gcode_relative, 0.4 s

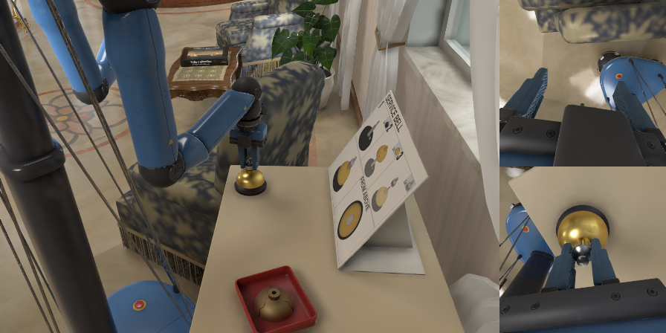R 389 -152 80, 0 0 -100, 50 -86 0, 25. L 384 485 134, 0 0 -100, 0 -100 0, 94. Base. Camera -293 -934 738, 55 63 -54, 74 -67 -4

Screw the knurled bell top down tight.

T1 G91 G1 X0.0 Y0.0 Z0.0 A0.0 B0.0 C4.8 S36.9
